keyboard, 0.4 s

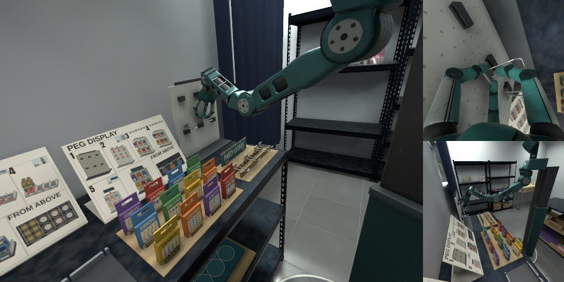R -71 254 1016, -29 93 21, -14 17 -97, 24, tips 0 -22 152, 12 7 149, -22 13 153. Base. Camera 462, -4 37 93, 99 11 0

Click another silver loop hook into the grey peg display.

> a4 f11 w4 x15
